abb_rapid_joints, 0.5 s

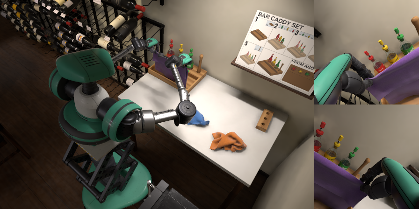R joints 84 37 -71 93 31 -67 61, 678 -115 220, 37 0 -93, 93 -2 37, 1, tips 15 35 125, 25 50 126, 6 52 127, -10 43 56, -22 42 51. L joints 60 22 -36 93 14 -75 36, 682 125 220, 37 0 -93, -93 0 -37, 0, tips 15 -38 125, 24 -51 126, 6 -52 126, -10 -43 56, -22 -42 51. Torso joints 236. Base. Camera -306 -697 1169, 49 41 -77, 63 -78 -1
T_ROB_R: MoveAbsJ [84.4,36.5,-71.4,93.2,30.8,-67.3,60.6], vmax, fine, tool0;
T_ROB_R: g_MoveTo 0.6;
T_ROB_R: Set_thumb [15.1,35.5,124.8];
T_ROB_R: Set_index [24.8,50.3,125.7];
T_ROB_R: Set_middle [6.4,52.0,126.6];
T_ROB_R: Set_ring [-9.9,43.2,55.6];
T_ROB_R: Set_little [-22.1,42.1,50.9];
T_ROB_L: MoveAbsJ [60.2,22.1,-36.2,92.7,14.3,-74.6,35.8], vmax, fine, tool0;
T_ROB_L: g_MoveTo 0.0;
T_ROB_L: Set_thumb [15.0,-37.6,124.5];
T_ROB_L: Set_index [24.1,-50.9,125.9];
T_ROB_L: Set_middle [5.6,-51.7,125.9];
T_ROB_L: Set_ring [-10.2,-43.0,55.9];
T_ROB_L: Set_little [-22.0,-41.9,51.0];
Set_torso [236.4];
Set_base [0.0,0.0,0.0];

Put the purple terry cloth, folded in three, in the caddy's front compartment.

T_ROB_R: MoveAbsJ [82.6,33.8,-73.7,86.4,28.3,-61.4,61.4], vmax, fine, tool0;
T_ROB_R: g_MoveTo 0.0;
T_ROB_R: Set_thumb [20.9,77.9,101.4];
T_ROB_R: Set_index [17.7,30.0,115.6];
T_ROB_R: Set_middle [3.6,31.1,112.9];
T_ROB_R: Set_ring [-9.9,42.8,55.6];
T_ROB_R: Set_little [-21.8,42.1,50.9];
T_ROB_L: MoveAbsJ [59.2,20.4,-37.4,85.8,12.3,-67.8,35.8], vmax, fine, tool0;
T_ROB_L: Set_thumb [20.8,-78.2,101.9];
T_ROB_L: Set_index [17.3,-29.1,114.8];
T_ROB_L: Set_middle [4.6,-32.4,113.7];
T_ROB_L: Set_ring [-10.5,-43.3,55.7];
T_ROB_L: Set_little [-21.6,-41.9,50.9];
